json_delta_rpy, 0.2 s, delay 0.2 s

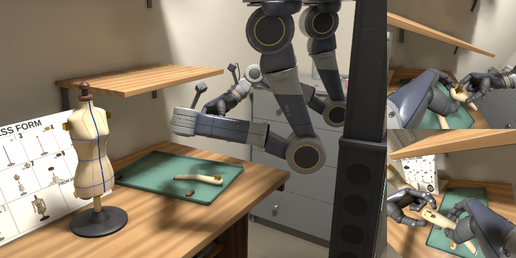R 351 17 195, -15 72 -68, 98 3 -19, 20, tips 15 29 124, 23 64 125, 6 63 125, -10 43 56, -22 42 51. L 354 80 223, -11 -86 -50, -97 20 -14, 34, tips 15 -22 124, 24 -71 125, 6 -72 125, -10 -40 66, -22 -39 59. Base. Camera -227 1043 560, 51 -81 -30, -85 -52 -3

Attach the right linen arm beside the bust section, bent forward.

{"right": {"grip": 0.04}, "left": {"grip": 0.22, "thumb": {"thumb_x": 0.1, "thumb_y": -2.3, "thumb_z": 0.1}, "index": {"index_x": 0.0, "index_y": 3.3, "index_z": 0.0}, "middle": {"middle_x": 0.0, "middle_y": 3.4, "middle_z": 0.0}}}
